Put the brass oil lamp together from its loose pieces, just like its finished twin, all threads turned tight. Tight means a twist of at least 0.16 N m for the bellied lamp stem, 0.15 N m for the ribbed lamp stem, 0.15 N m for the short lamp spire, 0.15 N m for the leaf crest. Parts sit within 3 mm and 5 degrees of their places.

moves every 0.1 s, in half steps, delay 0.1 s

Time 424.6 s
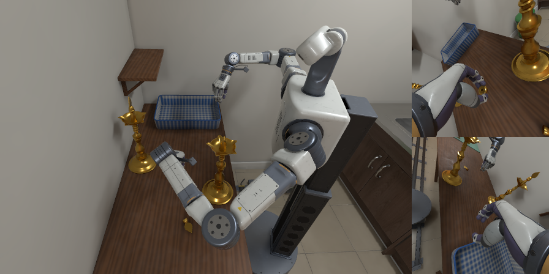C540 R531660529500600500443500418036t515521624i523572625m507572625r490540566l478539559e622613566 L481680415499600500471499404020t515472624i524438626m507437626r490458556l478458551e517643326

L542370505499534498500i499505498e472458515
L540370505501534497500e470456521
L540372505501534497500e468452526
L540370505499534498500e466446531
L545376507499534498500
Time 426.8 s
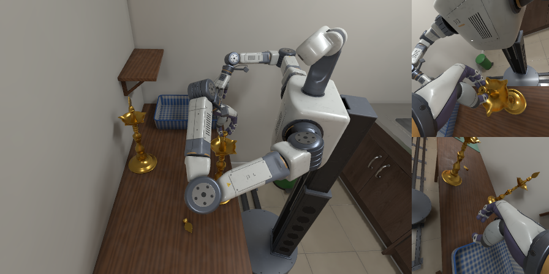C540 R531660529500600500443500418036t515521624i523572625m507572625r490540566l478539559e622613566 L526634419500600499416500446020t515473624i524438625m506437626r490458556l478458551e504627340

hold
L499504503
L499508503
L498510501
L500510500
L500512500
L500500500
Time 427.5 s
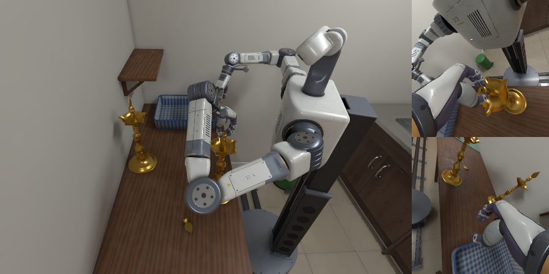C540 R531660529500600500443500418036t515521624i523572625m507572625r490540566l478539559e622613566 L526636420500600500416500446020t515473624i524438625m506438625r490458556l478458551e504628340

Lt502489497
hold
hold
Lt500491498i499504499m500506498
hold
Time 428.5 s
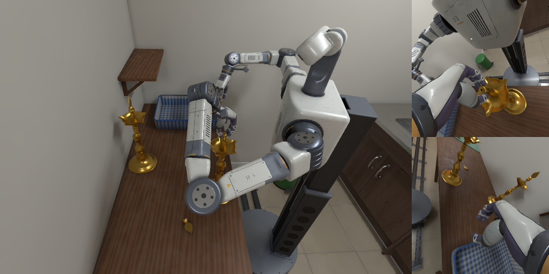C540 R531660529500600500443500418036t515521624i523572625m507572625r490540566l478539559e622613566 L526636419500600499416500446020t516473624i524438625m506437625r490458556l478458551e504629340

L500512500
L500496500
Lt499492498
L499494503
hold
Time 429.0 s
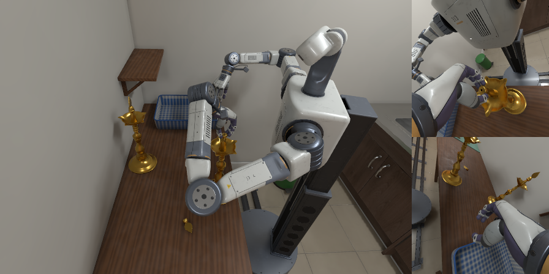C540 R531660529500600500443500418036t515521624i523572625m507572625r490540566l478539559e622613566 L526636419500600499416500446020t516473624i524438625m506438625r490458556l478458551e504629340

hold
hold
hold
L500500500
hold
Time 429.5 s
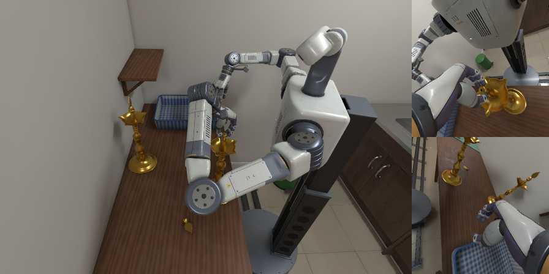C540 R531660529500600500443500418036t515521624i523572625m507572625r490540566l478539559e622613566 L526636419500600499416500446020t516473624i524438625m506438625r490458556l478458551e504629340

hold
L501500502
hold
hold
L499500503
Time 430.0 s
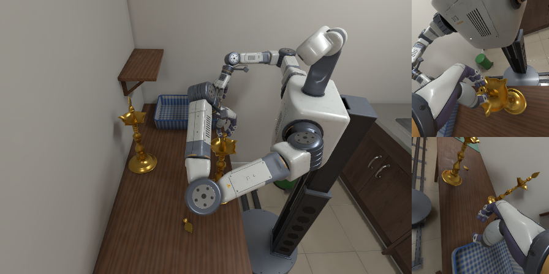C540 R531660529500600500443500418036t515521624i523572625m507572625r490540566l478539559e622613566 L526636419500600499416500446020t516473624i524438625m506438625r490458556l478458551e504629340

hold
hold
L498500501t500490498
Lt500489498i500504500m500505498
L497500499t500488497i500505499m500506498
R498500501 Lt500490498i499504499m500505498
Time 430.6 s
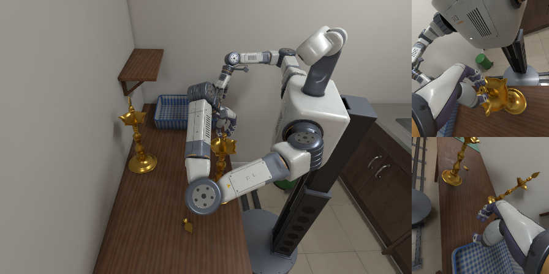C540 R531660529500600500443500418036t515521624i523572625m507572625r490540566l478539559e622613566 L526636419500600499416500446020t516473624i524438625m506438625r490458556l478458551e504629340

L499500498m500506498
L501500497t500492498i499503499m500505498
L502500499
hold
L503500501
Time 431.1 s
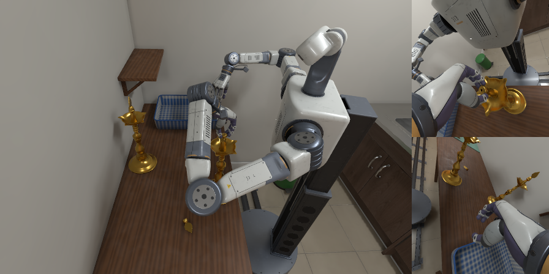C540 R531660529500600500443500418036t515521624i523572625m507572625r490540566l478539559e622613566 L526636419500600499416500446020t516473624i524438625m506437625r490458556l478458551e505629340

L503500501
hold
L501500502
hold
L499500503
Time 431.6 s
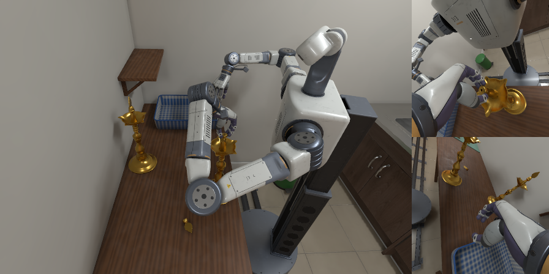C540 R531660529500600500443500418036t515521624i523572625m507572625r490540566l478539559e622613566 L526636419500600499416500446020t516473624i524438625m506438625r490458556l478458551e504629340

hold
hold
hold
L500500500
hold
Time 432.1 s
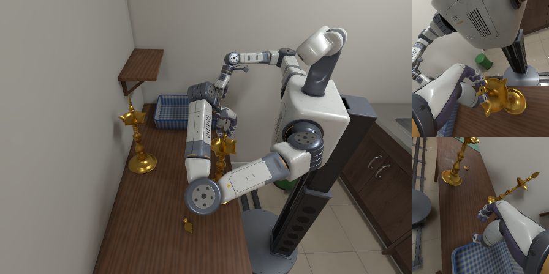C540 R531660529500600500443500418036t515521624i523572625m507572625r490540566l478539559e622613566 L526637419500600499416500446020t516473624i524438625m507438625r490458556l478458551e504629340

hold
hold
L498502501
L498506501
L500510500
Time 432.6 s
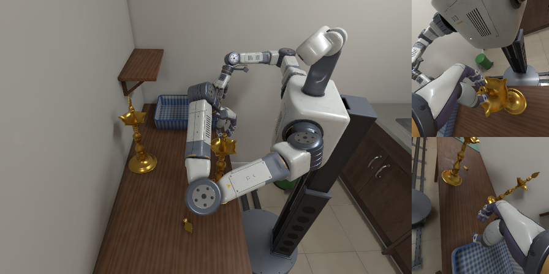C540 R531660529500600500443500418036t515521624i523572625m507572625r490540566l478539559e622613566 L526637419500600499416500446020t516473624i524438625m507438625r490458556l478458551e504629340

L500500500
hold
hold
hold
hold
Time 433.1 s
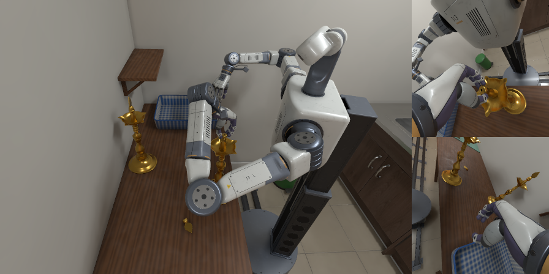C540 R531660529500600500443500418036t515521624i523572625m507572625r490540566l478539559e622613566 L526637419500600499416500446020t516473624i524438625m507438625r490458556l478458551e505629340

hold
hold
L501498502
L500494500
L500488500
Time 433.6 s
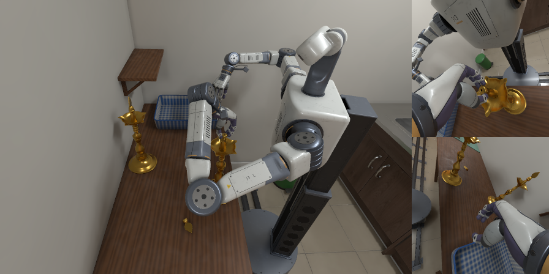C540 R531660529500600500443500418036t515521624i523572625m507572625r490540566l478539559e622613566 L526637419500600499416500446020t516473624i524438625m507438625r490458556l478458551e504629340

L500486500
L501488502
L500490500
hold
hold
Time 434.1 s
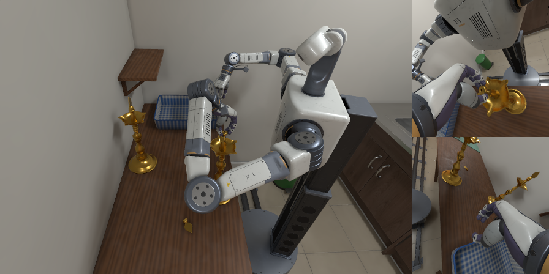C540 R531660529500600500443500418036t515521624i523572625m507572625r490540566l478539559e622613566 L526634419500600499416500446020t516473624i524438625m507438625r490458556l478458551e504627341

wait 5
L500502500
L500506500
L502508499
L502510499
L500512500
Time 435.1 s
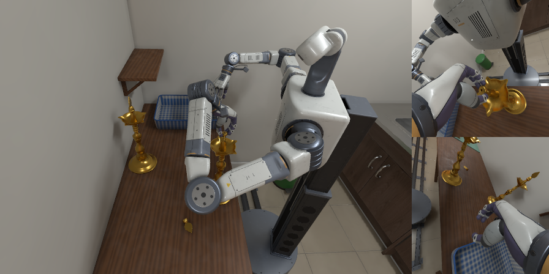C540 R531660529500600500443500418036t515521624i523572625m507572625r490540566l478539559e622613566 L526635419500600499416500446020t516473624i524438625m507438625r490458556l478458551e504628340

L500512500
L500510500
L500510500
L500512500
L500498500t501490497m499505498
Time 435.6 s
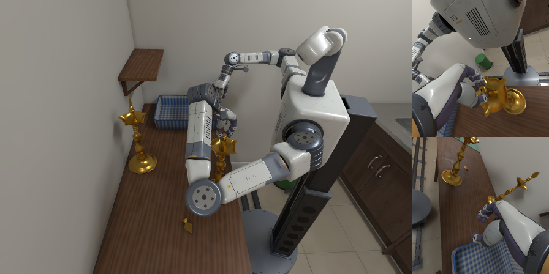C540 R531660529500600500443500418036t515521624i523572625m507572625r490540566l478539559e622613566 L526638419500600499416500446020t516473624i524438625m507438625r490458556l478458551e505630340

L501494502t501489497
Li500504499
hold
hold
R500500500 L498500501
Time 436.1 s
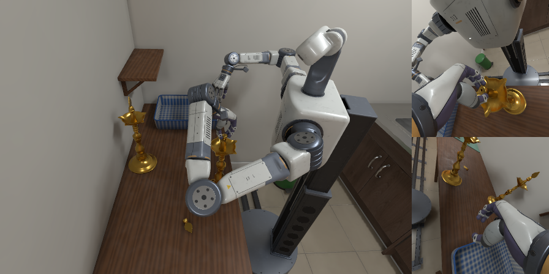C540 R531660529500600500443500418036t515521624i523572625m507572625r490540566l478539559e622613566 L526638419500600499416500446020t516473624i525438625m506438625r490458556l478458551e505630340

Lt499492498i499502499m500504499
L501504502
L501508502i499503499
L500510500t499491498
L500498500t500489498i499504499
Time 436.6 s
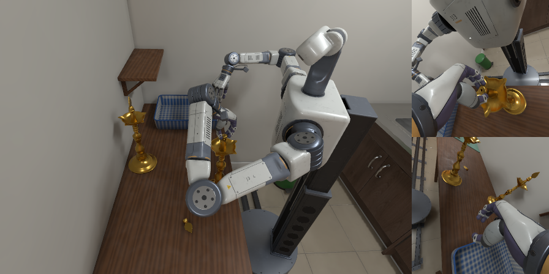C540 R531660529500600500443500418036t515521624i523572625m507572625r490540566l478539559e622613566 L526638419500600499416500446020t516473624i524438625m506438625r490458556l478458551e505630340

Lm500505498
hold
L501500502
hold
hold
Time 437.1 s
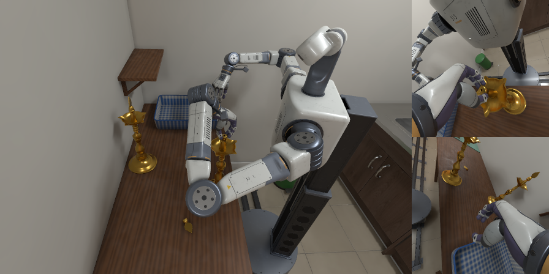C540 R531660529500600500443500418036t515521624i523572625m507572625r490540566l478539559e622613566 L526638419500600499416500446020t516473624i524438625m506438625r490458556l478458551e505630340

L499500503t499492498i500503500m500504499
L499504503
L501508502t499491498i499504499
L501512502t499489498m500505498
L498512501t500488497i499504498
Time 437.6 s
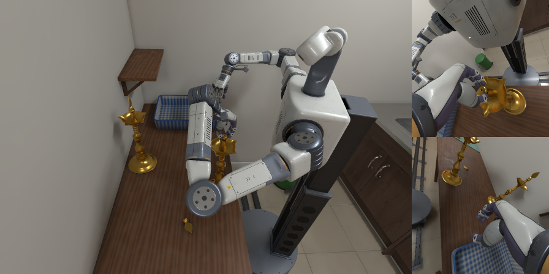C540 R531660529500600500443500418036t515521624i523572625m507572625r490540566l478539559e622613566 L526639419500600499416500446020t516473625i524438625m506438626r490458556l478458551e505631340

L498512501m500505498
L499510503
R498500501 Li499505499
L500498500
hold
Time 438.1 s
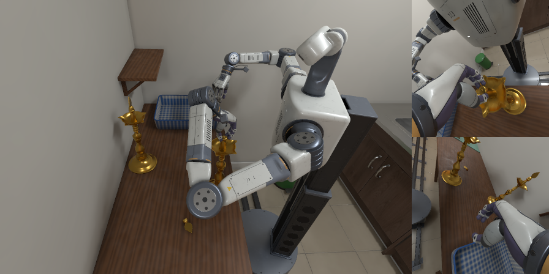C540 R531660529500600500443500418036t515521624i523572625m507572625r490540566l478539559e621613566 L526640419500600499416500446020t516473624i524438625m506438625r490458556l478458551e505631339

R501502502
hold
hold
R498500501 L499502503
Lt500494499i500503499m500503499
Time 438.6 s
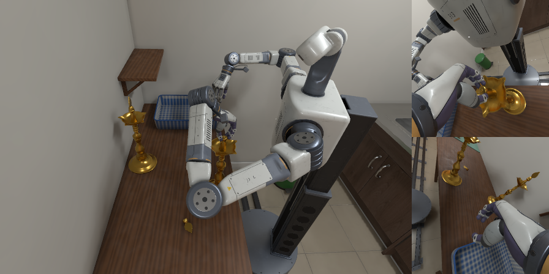C540 R531660529500600500443500418036t515521624i523572625m507572625r490540566l478539559e622613566 L526640419500600499416500446020t516472624i524438625m506438625r490458556l478458551e505631339

Lt500499500i500501500m500501500
R500500500 Lt500502500i500498500m500498500
Lt500504500i500496500m500496500
Lt500508500i500489500m500489500r500501502l500501501
Lt499510500i500489500m500489500r500501504
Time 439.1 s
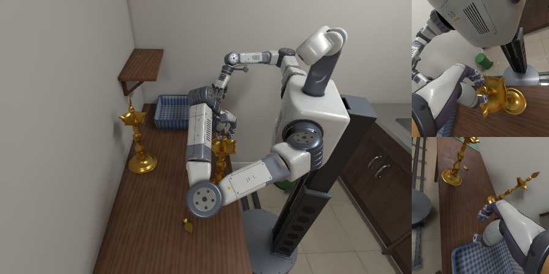C540 R531660529500600500443500418036t515521624i523572625m507572625r490540566l478539559e621613566 L526640419500600499416500446029t516477625i524433626m506433626r490458556l478459551e505631339

Lt499505500r500501503l501502505
Lt499501500i499497500r500501506l501501504
hold
Lr500501505l500500502
L500498500r500500502l500500502
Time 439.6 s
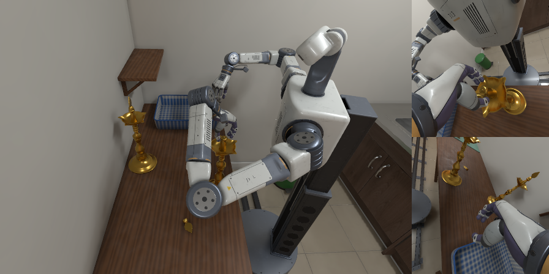C540 R531660529500600500443500418036t515521624i523572625m507572625r490540566l478539559e621613566 L526640419500600499416500446042t515482625i524425626m506425626r490460564l478460556e505631339

L500494500r500500502
L499484498l500500502
L497466493
L490452474503500501500
L477444447
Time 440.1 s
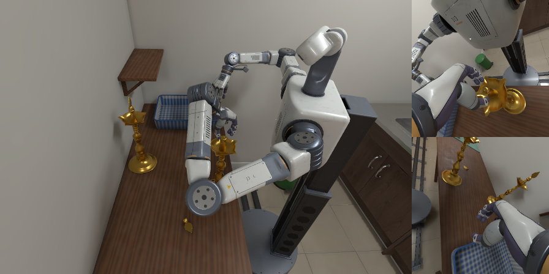C540 R531660529500600500443500418036t515521624i523572625m507572625r490540566l478539559e622613566 L525634417500600500416500446042t515482625i523425626m506425626r490460566l478460559e505628339

L467450420503500501500
L458466407
L456502410503502501500
L459548431504502503500
L460590448e553534440
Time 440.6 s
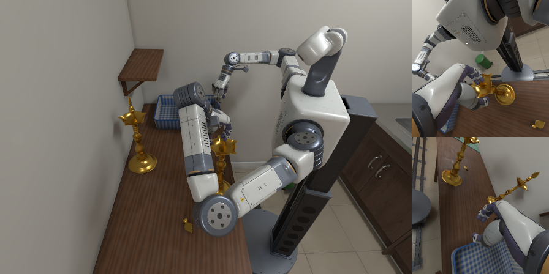C540 R531660529500600500443500418036t515521624i523572625m507572625r490540566l478539559e622613566 L515631397498600504415501447042t515482625i523425626m506425626r490460566l478460559e514628323

L463614460502502504500e556538445
L463622464e553534453
L463626464504502503500
L463622464
L463624464504500503500
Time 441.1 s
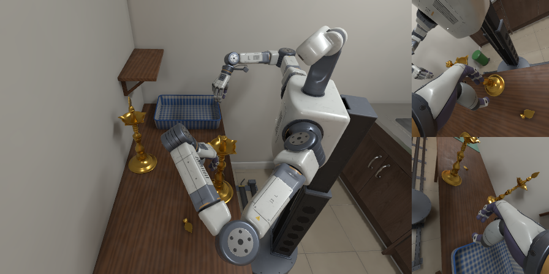C540 R531660529500600500443500418036t515521624i523572625m507572625r490540566l478539559e622613566 L505662387497600506415501448042t515482625i523425626m506425626r490460566l478460559e527637311

L463622464
L463624464502502504500
L463622464503502505500
L463624464504502505500
L467620467
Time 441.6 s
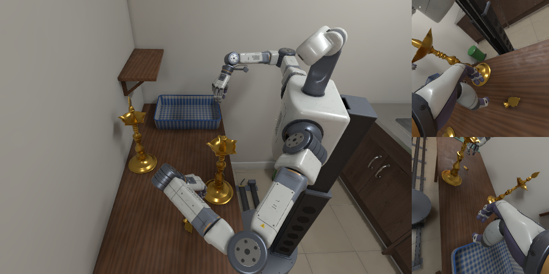C540 R531660529500600500443500418036t515521624i523572625m507572625r490540566l478539559e622613566 L495695377495599509414500449042t515482625i523425626m506425626r490460566l478460559e534645310

L472612473e501526513
L479592483502500504500e498524514
L486568493
L494544501
L498524501500500500500
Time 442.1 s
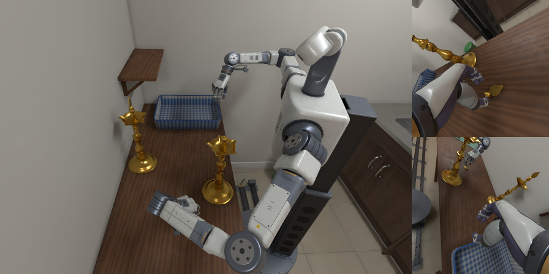C540 R531660529500600500443500418036t515521624i523572625m507572625r490540566l478539559e622613566 L490716373494599510414500449042t515482625i523425626m506425626r490460566l478460559e534651313

L501510502
hold
hold
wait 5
L500502500
L498508501
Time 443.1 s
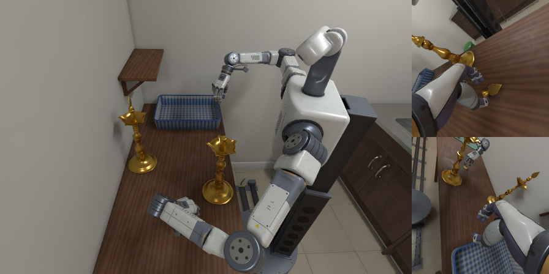C540 R531660529500600500443500418036t515521624i523572625m507572625r490540566l478539559e621613566 L490718374494599510414500449042t515482625i523425626m506425626r490460566l478460559e534652314

L499512503
L499512503
L501512502
L501512502
L499512503
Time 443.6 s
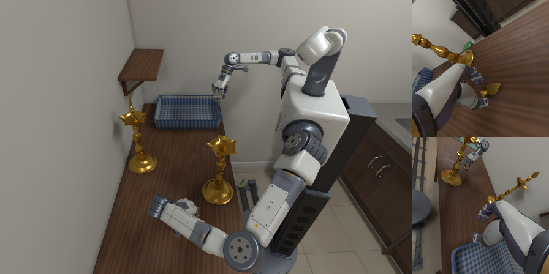C540 R531660529500600500443500418036t515521624i523572625m507572625r490540566l478539559e621613566 L490721374494599510414500449042t515482625i523425626m506425626r490460566l478460559e533654315

L499512503
L499512503
L500510500
L500510500
L500512500
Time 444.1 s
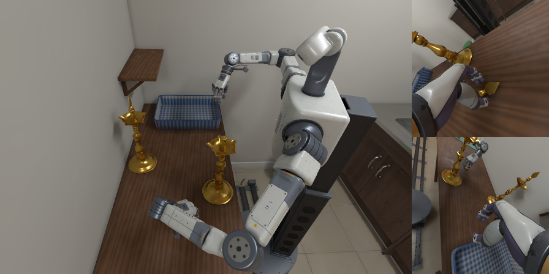C540 R531660529500600500443500418036t515521624i523572625m507572625r490540566l478539559e621613566 L490724374494599510414500449042t515482625i523425626m506425626r490460566l478460559e533655316

L499514503
L498512501
L498512501
L500510500
hold
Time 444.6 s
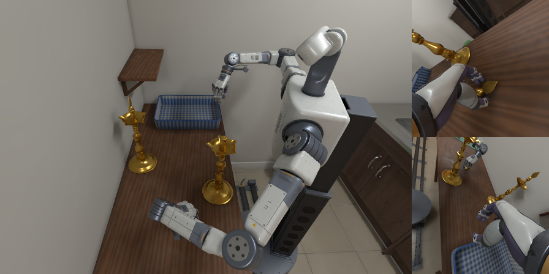C540 R531660529500600500443500418036t515521624i523572625m507572625r490540566l478539559e621613566 L490727375494599510414500449042t515482625i523425626m506425626r490460566l478460559e533656317

L500500500
hold
hold
Li501499500
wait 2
Lt500494500i500505500m500506500
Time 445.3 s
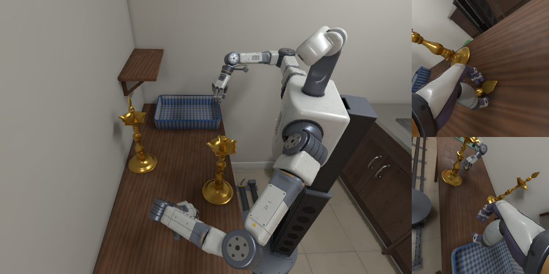C540 R531660529500600500443500418036t515521624i523572625m507572625r490540566l478539559e622613566 L490727375494599510414500449042t515482625i524425625m506425626r490460566l478460559e533656317

hold
Lt500494500i499506500m500506500
Lt500495500i500506500m500506500
Lt500495500i500506500m500506500
Lt500495500i500506500m500506500
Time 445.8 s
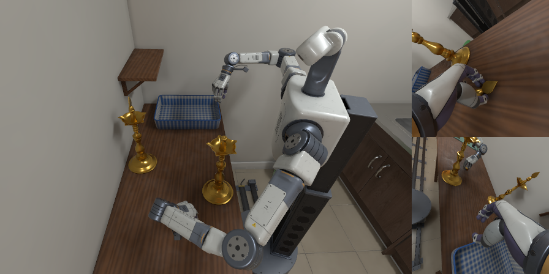C540 R531660529500600500443500418036t515521624i523572625m507572625r490540566l478539559e621613566 L490727375494599510414500449025t515474625i524433626m506434626r490460566l478460559e533656317

Lt500495500i500501500m500506500
Lt500500499m500506500
Lm500506499
Lt500496499i499503499m500501499
Lt501488498i499507499m500502499r500500499l501500499
